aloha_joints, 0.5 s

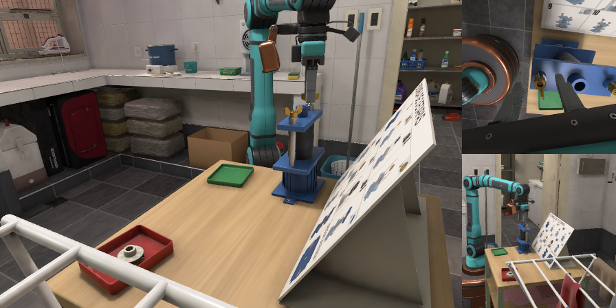R joints -17 -7 100 0 86 106, 564 153 1021, 0 0 -100, 100 2 0, 50. Camera 1333 107 1170, -91 -18 -36, -18 98 -5
[-0.297, -0.120, 1.753, -0.004, 1.508, 1.850, 0.45]

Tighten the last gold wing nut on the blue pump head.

[-0.280, -0.197, 1.813, -0.002, 1.527, 1.539, 0.45]
